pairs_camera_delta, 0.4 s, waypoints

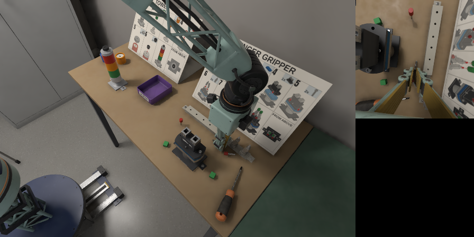R 163 94 744, 1 59 80, 73 -55 40, 9. Base. Camera 687, -1 -60 -80

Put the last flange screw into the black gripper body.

position x=-45 y=-58 z=-51 rotation rx=-23.8 ry=+4.3 rz=+1.7 grip=-9 | base forward=+0 left=+0 turn_left=+0.0
